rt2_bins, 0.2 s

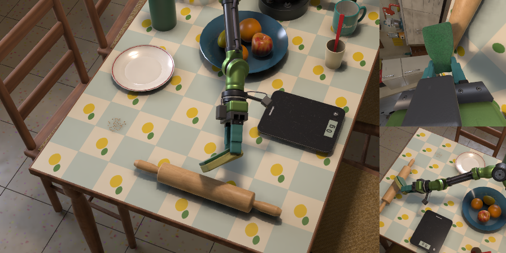R 696 86 852, 83 29 -48, -33 -44 -84, 40. Camera 1575 419 2180, -54 -28 -79, -40 91 -5

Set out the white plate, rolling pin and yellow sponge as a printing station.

0 120 141 122 90 146 152 153
